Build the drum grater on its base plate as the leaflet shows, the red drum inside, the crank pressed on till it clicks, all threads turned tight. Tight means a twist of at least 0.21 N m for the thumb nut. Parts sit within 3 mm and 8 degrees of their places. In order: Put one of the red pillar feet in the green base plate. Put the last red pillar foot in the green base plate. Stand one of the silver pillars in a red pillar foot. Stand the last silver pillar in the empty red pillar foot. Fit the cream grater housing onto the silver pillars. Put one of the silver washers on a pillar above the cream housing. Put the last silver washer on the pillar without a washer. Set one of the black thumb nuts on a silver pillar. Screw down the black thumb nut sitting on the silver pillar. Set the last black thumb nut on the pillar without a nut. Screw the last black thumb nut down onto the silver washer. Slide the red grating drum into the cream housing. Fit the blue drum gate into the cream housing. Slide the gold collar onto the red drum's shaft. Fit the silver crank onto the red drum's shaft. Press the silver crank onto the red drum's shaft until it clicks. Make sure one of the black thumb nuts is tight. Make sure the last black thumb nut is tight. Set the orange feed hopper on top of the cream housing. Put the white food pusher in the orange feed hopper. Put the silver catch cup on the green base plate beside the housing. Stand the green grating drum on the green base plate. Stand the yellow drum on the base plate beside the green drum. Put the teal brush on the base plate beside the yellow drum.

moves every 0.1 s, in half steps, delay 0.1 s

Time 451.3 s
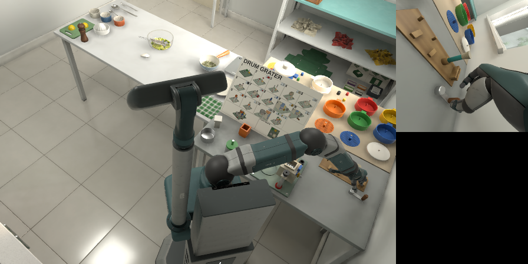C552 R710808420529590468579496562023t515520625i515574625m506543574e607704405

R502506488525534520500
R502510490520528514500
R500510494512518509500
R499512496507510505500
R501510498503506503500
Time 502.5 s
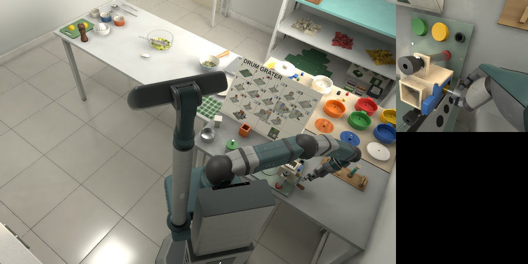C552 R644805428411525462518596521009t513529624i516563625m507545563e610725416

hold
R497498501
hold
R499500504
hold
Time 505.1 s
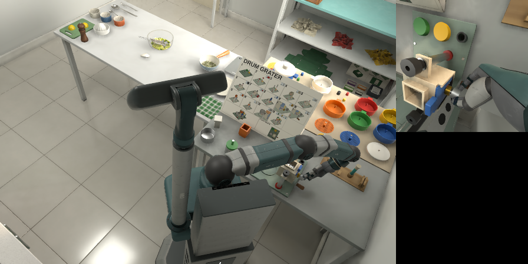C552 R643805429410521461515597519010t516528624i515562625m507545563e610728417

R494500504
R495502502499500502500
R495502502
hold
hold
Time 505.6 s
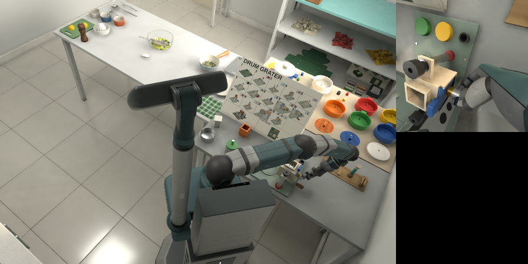C552 R642805430410520461513597519010t515528624i515562625m507545563e610728418

hold
R498500499t503523492i504478492
Rt502519494i503482494
Rt501506499i501494499
Rt500499500i499501500
Rt500496500i500503500
Rt500495500i500504500
R499500497
Rt500499500i500504500
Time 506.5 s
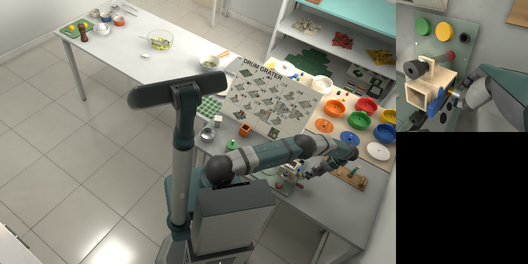C552 R642805430410520461513597519015t514524624i515564625m507545563e610728418

hold
R501500498
R509500493500504500500
R516498485t501506500i500496500m499499511
R520498482500506500500
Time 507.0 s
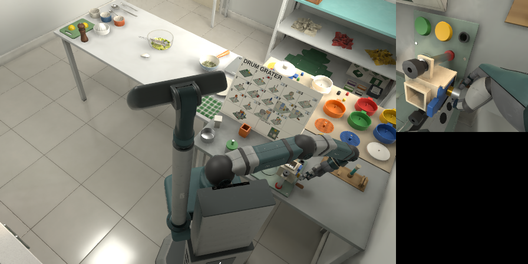C552 R643805429410520462513597518018t514523624i515568625m507545563e610729417

R519498483500506500500i500496500
R512500490t500505500i500496500
Ri500496500
Rt500504500i500496500m500500501
Rt500504500i500495500
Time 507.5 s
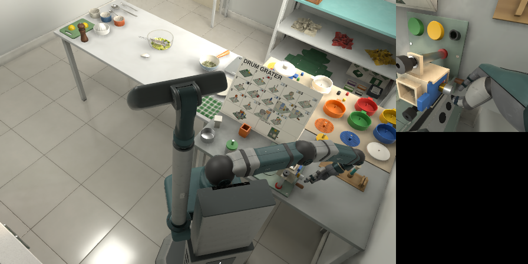C552 R646805426408520465514597518007t515531624i515563625m506543574e611734414

Rt500504500i500495500
Rt500504500i501495500
Rt500504500i501495500
Rt500504500i501495500
Rt500504500i501495500
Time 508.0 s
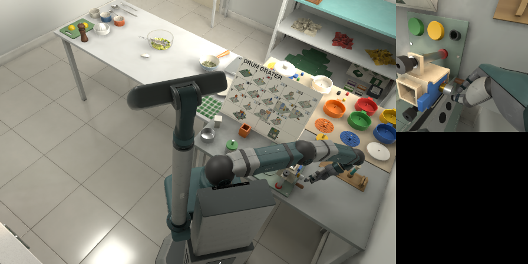C552 R646805426409520465514597518000t515536624i516556626m506543574e611734414

R497500503t500504500i500496500
R492500505500498500500t500504500
R491500507t500506498i501492498m500500499
R491500507500498500500t501508497i502490497m500500497
R491498507500498500500t500504498i501494498
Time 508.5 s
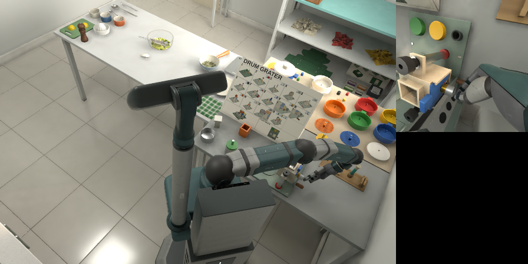C552 R645805427409520464514597518000t515540625i516552626m506543574e611732415

R491498507i500496499m500500497
R490500505t500505499m500500497
Rt501509497i502492497
Rt502519493i503482492m500500497
Rt502516494i503486494
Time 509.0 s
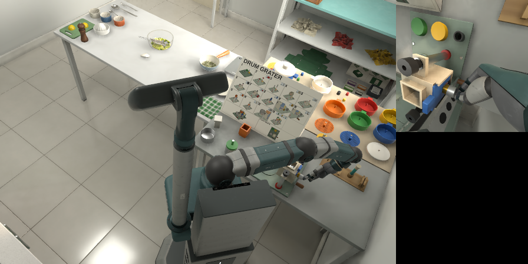C552 R644805428409520463514597518000t515540624i517550625m506544569e611730416

R491500501t502513496i502489496
Rt504527488i504474487m500501498
R487498506t503526488m500500497
R488500504500498500500t503519493i503482492m500500497
R486500503t503514495i502486494m500500499
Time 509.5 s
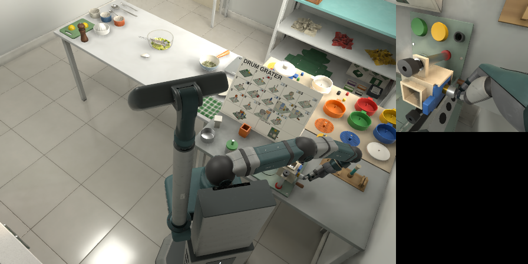C552 R644805428409520463514597518000t513542624i517550625m506544566e611730416

Rm500500501
R486502503t504518493i504483493m500501499
Rt503515494i503485494m500500497
Rt502506497i502494497
R486502503t502501499i501499500m500501499
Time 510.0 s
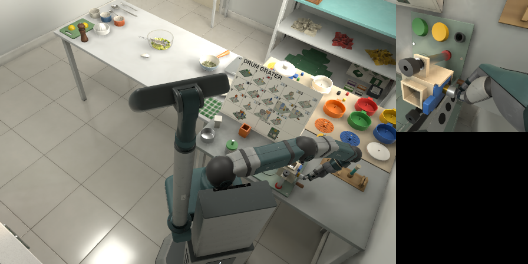C552 R644805428410521462515597519000t513542624i517551625m506544564e610729417

Rt502502498i502498499m500500502
Rm500500504
Rm500499504
R484502498499500504500i501498499
Rm500500502
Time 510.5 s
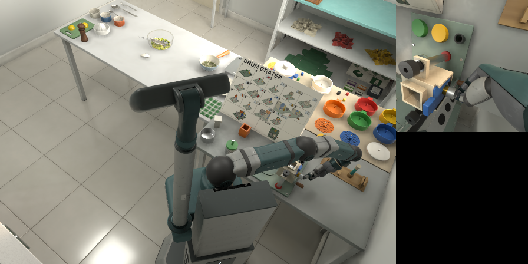C552 R645805429410521462515597519000t514540623i517550625m506544566e610729417

Ri501499500
R480500497t501503499
R477500500
hold
hold
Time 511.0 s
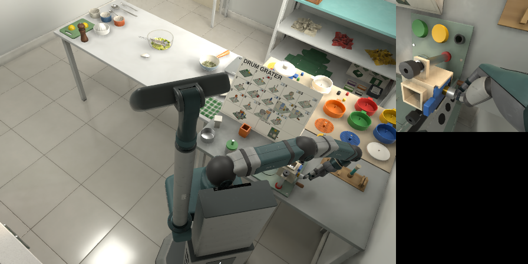C552 R645805429410521462515597519000t514540623i516552626m506544568e610729417

R477502498
R481502495
R484502492
R486502491t501503499
R489500490
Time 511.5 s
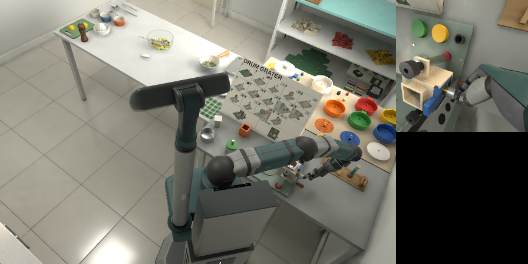C552 R645805429410521462515597519000t514540623i516552626m506544568e610730417

R489500490
R491500488499502502500
R492500486
R494498487
R497498490
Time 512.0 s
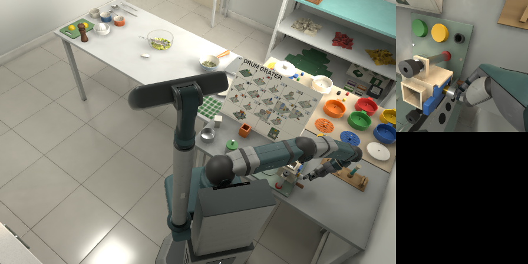C552 R645805428410521463515597519000t514541623i517552626m506544568e611730416

R498498493499502502500i501497499
hold
hold
hold
hold
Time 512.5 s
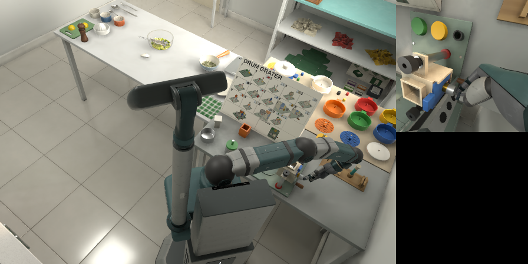C552 R645804427409520464514597518000t514541623i518552626m506544568e611730415

hold
hold
Ri500497499
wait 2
R496500501
R494498500
R491496501
R491498501
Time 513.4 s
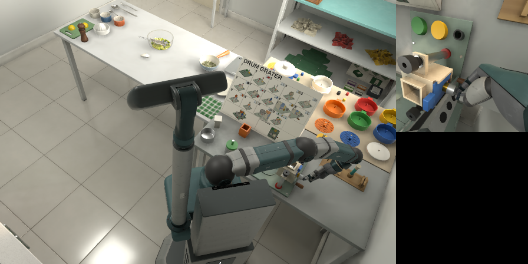C552 R644804427409520464514597518000t514541623i518552626m506544568e611729415

R489500500
R485500499t501503500
R483500500
R481500499499498502500
R479500499
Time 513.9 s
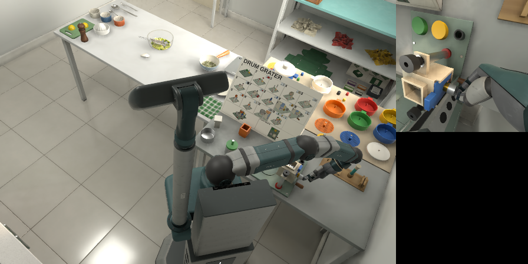C552 R644804427409521464515597518000t514541623i517552626m506544568e611726415

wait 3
Rt501502499
Ri502497499
hold
hold
R477500498
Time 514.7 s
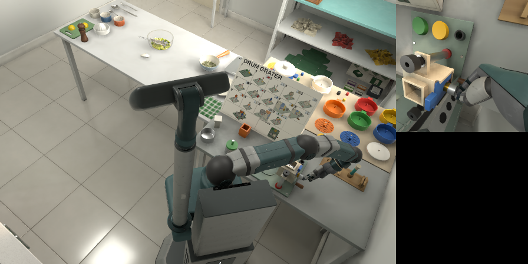C552 R644804427409521463515597519000t514541623i516552626m506544568e610726416

R475500499
hold
R471502498499498504500
hold
hold
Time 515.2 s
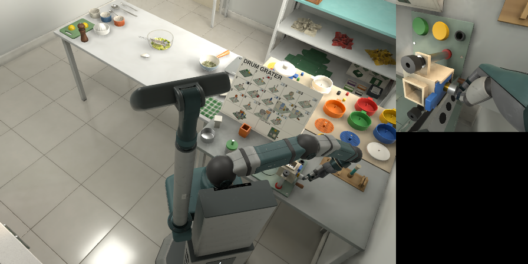C552 R644804427410522463515597519000t514541623i516553626m506544568e610725416

hold
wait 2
R475502497
R480502497
R484502496499500504500t501502499
R489502496
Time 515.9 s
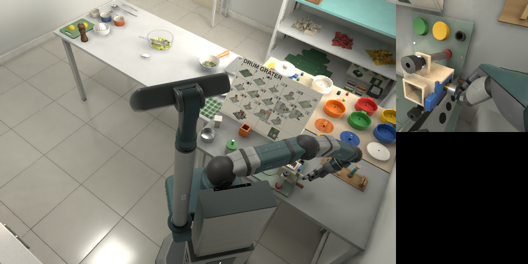C552 R644804427410521463515597519000t514541623i516553626m506544568e610725416

R491502497
R495502496
R498502495
R499502496499502502500
R501502496
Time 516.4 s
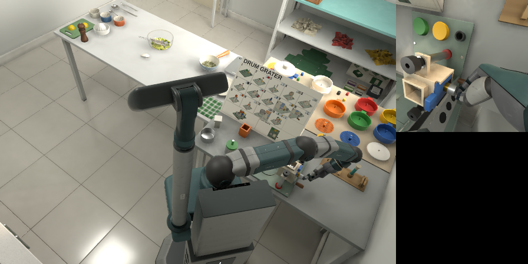C552 R644804428409520463514597519000t514541623i517552626m506544568e611728416

R502502494i501497499
R501502492t500497501i500503501m500500502
R503504492t500487501i498514501m500499504
Rt500480501i498521501m500500506
Ri498518499m500500505
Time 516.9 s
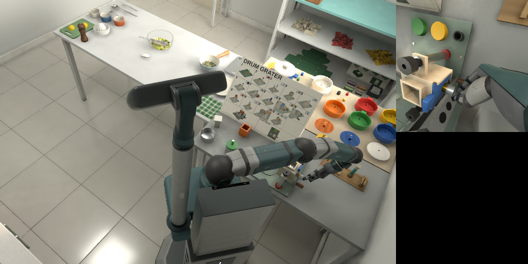C552 R645805427409520463514597518001t514534624i517559627m506543571e611731415

R501500498i499511499m500500502
Rm500500501
R500500500t500499500
R499500502t501500500
R499500504t501501500
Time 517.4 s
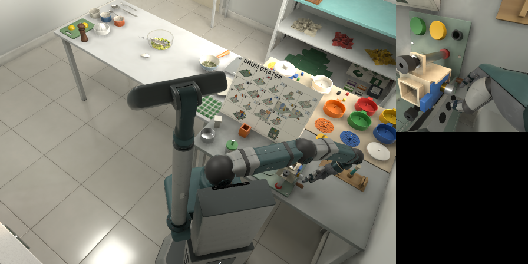C552 R645805427409520464514597519023t514521624i515573626m506544574e611732415

R493500506
R488500509500498500500
R485502512500496500500
R484502513
R490502509
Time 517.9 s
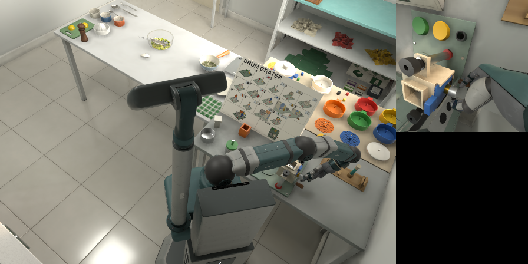C552 R643805429410520462513597519022t515521624i515573626m506544574e611729416

hold
R498500499500500500500
Rt500504500i500496500
hold
hold
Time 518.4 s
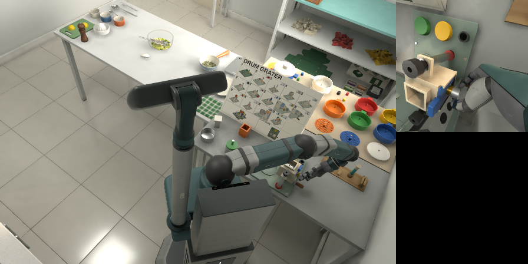C552 R642805429410520461513597518019t515523624i515572626m506544574e610728417

Rt500503500i500496500
Rt500503500
Ri500496500
Rt500498500i500496500
Ri500496500
